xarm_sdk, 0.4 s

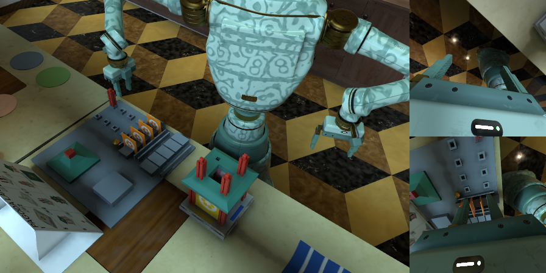R 245 -470 204, 0 0 -100, -91 41 0, 40. L 348 296 218, -1 -1 -100, 0 -100 1, 110. Base. Camera 1108 12 1009, -66 -12 -74, -23 97 5
right.set_servo_cartesian([245.0, -469.7, 204.2, 179.9, 0.2, -114.1])
right.set_gripper_position(306)
left.set_servo_cartesian([347.8, 296.0, 218.0, 179.5, 0.5, 0.0])
left.set_gripper_position(850)
base.move(0.0, 0.0, 0.0)

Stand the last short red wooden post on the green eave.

right.set_servo_cartesian([188.4, -541.5, 163.1, 179.9, 0.0, -114.1])
left.set_servo_cartesian([348.1, 296.3, 217.9, 179.5, 0.5, 0.0])
base.move(-0.1, 0.0, 0.0)
